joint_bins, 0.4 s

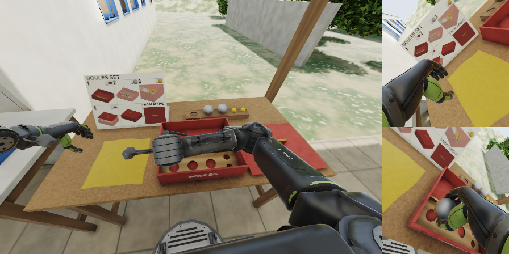R joints 67 11 -79 122 35 -115 94, 380 25 114, 0 -1 -100, 100 -5 0, 55, tips 16 13 125, 21 83 125, 4 82 126, -12 74 122, -27 77 110. L joints 82 85 -84 115 77 -46 18, 468 357 154, 10 -5 -99, -95 28 -11, 46, tips 15 -17 124, 21 -77 126, 4 -77 125, -12 -78 122, -28 -80 109. Torso joints 391. Base. Head -9 46. Camera 102 -10 561, 68 -11 -72, -16 -99 0

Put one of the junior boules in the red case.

133 138 84 122 120 163 154 106 128 128 128 128 128 128 128 128 128 128 128 128 128 128 128 128 128 128 128 128 128 128 120 128 128 128 128 128 128 128 128 128 128 128 128 128 128 128 128 128 128 128 128 128
